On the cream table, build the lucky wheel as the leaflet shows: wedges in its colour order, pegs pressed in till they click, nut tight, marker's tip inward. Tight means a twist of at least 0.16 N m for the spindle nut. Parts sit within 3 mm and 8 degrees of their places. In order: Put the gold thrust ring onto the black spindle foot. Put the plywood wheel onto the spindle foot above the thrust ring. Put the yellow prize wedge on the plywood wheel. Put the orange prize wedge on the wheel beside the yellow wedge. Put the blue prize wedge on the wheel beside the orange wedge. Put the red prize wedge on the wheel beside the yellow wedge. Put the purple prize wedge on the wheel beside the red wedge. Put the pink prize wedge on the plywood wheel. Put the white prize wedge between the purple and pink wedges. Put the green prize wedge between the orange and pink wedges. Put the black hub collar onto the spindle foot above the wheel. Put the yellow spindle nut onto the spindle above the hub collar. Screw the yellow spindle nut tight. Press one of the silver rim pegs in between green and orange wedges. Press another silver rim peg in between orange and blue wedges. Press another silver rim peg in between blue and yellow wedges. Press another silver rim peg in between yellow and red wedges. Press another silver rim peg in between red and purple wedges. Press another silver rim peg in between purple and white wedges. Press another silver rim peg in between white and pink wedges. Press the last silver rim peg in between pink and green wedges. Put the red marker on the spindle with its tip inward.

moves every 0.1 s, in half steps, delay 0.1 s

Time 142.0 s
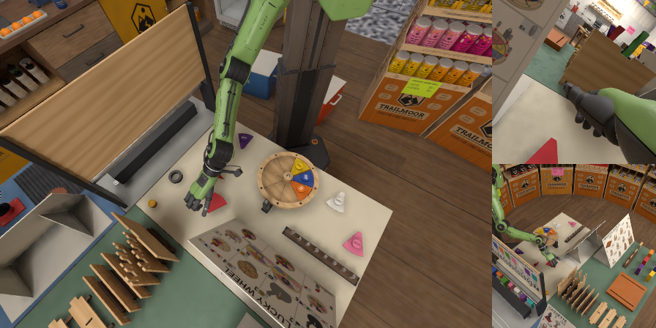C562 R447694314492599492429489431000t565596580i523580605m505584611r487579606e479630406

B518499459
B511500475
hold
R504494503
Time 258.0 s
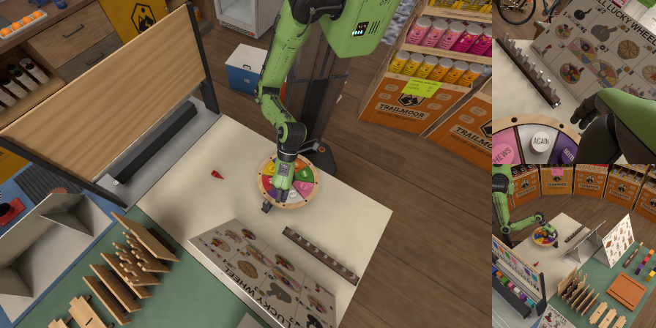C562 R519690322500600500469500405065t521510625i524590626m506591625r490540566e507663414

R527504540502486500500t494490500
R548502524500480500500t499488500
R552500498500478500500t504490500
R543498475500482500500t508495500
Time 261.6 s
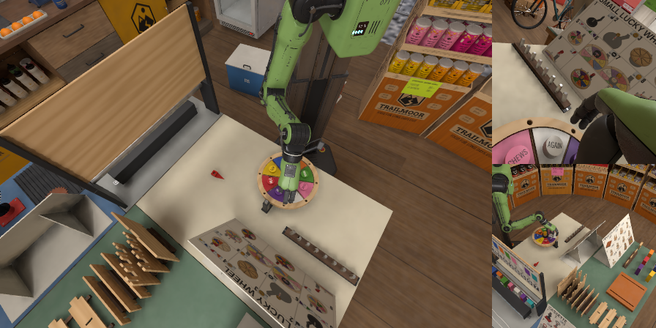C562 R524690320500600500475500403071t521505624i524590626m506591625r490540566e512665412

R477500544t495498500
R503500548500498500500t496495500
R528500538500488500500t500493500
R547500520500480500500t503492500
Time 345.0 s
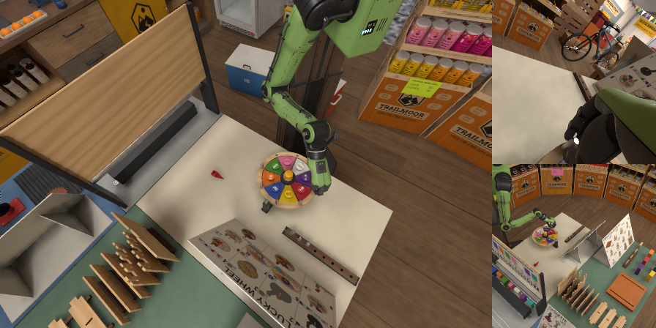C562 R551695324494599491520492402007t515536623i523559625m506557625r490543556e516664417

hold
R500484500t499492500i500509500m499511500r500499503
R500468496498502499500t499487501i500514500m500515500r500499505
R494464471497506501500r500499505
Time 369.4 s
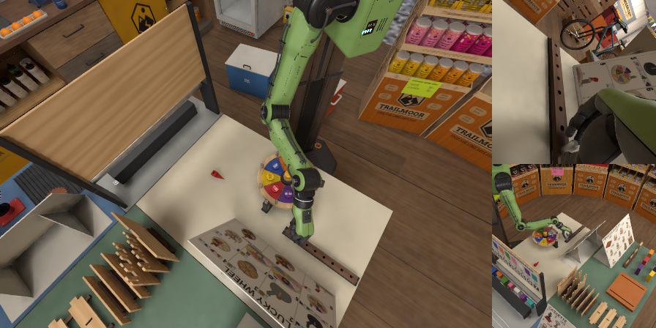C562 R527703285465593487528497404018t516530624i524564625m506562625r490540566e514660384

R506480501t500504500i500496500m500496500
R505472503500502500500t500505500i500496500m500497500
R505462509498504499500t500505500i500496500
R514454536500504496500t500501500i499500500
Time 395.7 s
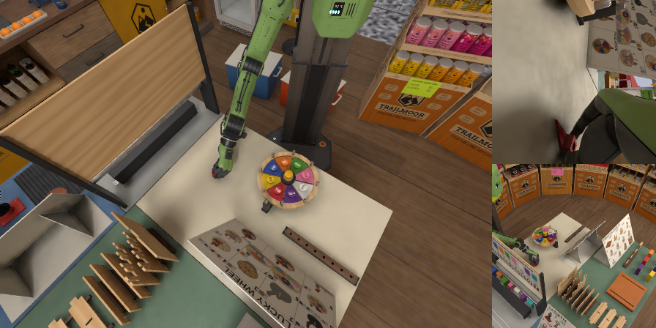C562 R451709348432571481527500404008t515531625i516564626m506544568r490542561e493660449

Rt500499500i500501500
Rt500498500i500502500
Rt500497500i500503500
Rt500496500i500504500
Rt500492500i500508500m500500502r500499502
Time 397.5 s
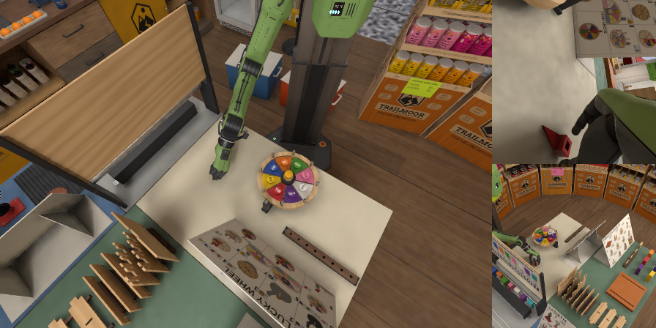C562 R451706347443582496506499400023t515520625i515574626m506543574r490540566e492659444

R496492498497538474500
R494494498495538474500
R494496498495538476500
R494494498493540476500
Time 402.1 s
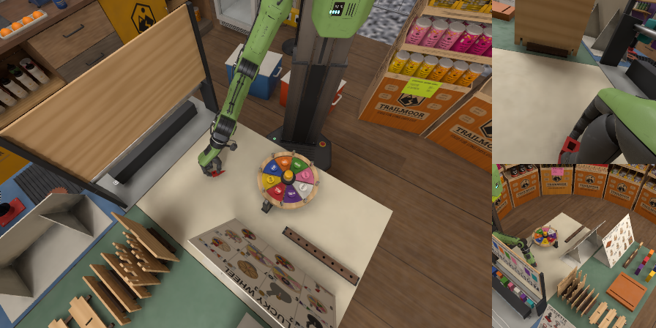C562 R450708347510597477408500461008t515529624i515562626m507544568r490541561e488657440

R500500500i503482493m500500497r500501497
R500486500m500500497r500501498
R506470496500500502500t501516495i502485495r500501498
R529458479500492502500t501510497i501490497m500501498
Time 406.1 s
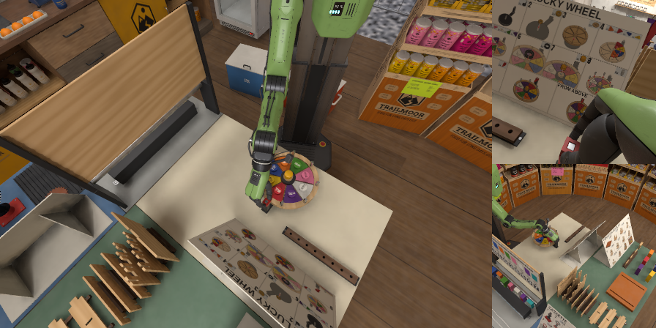C562 R503687308526595481441500419009t516529624i515562626m507545562r490543556e516654409

Rt500513497i501489497
Rt501514496i502487496
Rt501512497i502490497
Rt500504499i500497499
Rt500499500i500501500
R500502498t500497500i500502500
R500498498t500496500i500503500
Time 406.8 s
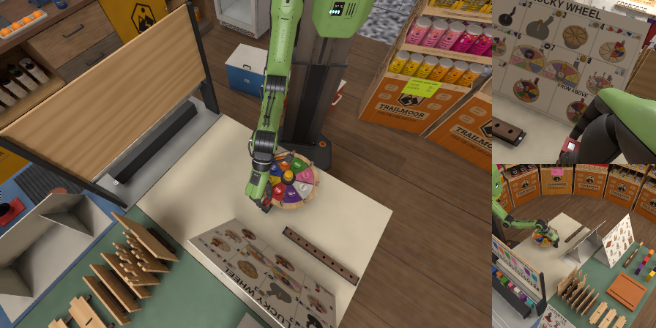C562 R503687308526595481441500419010t516529624i515563626m507545562r490543556e516654409

R500484500t500496500i500504500
R498466506500498502500t500488500i500512500m500499505r500498504
R489456530504492510500t500483500i500519500m500499506r500499505
R478456559511486518500t499487500m500500506r500499505
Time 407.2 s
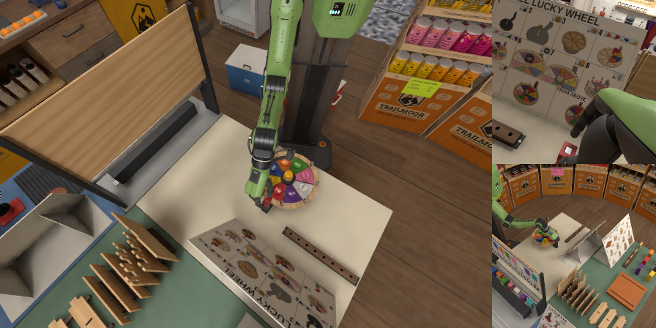C562 R502682309525595482442500419023t516520625i515572626m507544565r490542558e516654409

R471462575515482523500m499500506r500499505
R469468579515480525500m499500505r500499504
R473474573515482523500m500499504r500499503
R479480561513484519500r500499502
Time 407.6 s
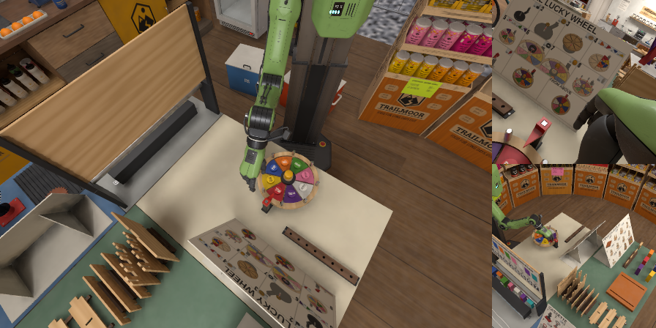C562 R496674325510599494453499412039t515510625i515584626m506544573r490541564e512657416

R486486545509488516500m500500501
R491492528506492510500
R495494514
hold
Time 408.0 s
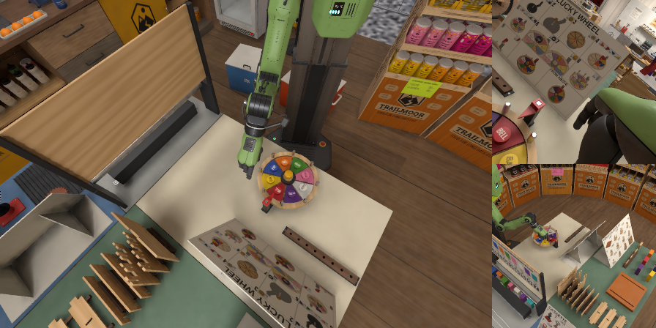C562 R493671334501600500460500408039t515509625i515584626m506544574r490540566e509659421

hold
hold
hold
hold
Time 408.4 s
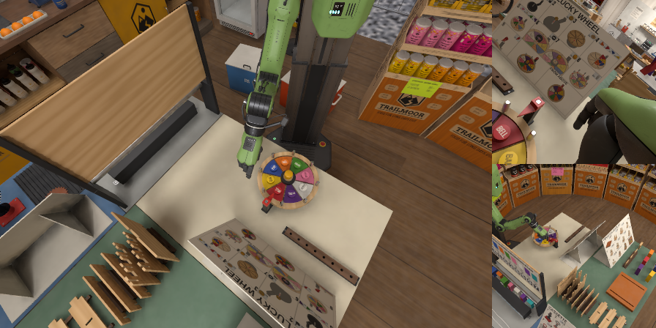C562 R493671335500600500460500408039t515509625i515584626m506544574r490540566e509659421

hold
hold
hold
hold
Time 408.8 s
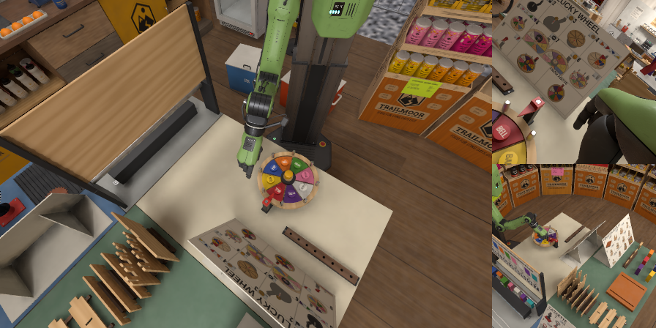C562 R493671334500600500460500408039t515509625i515584626m506544574r490540566e509659421

done
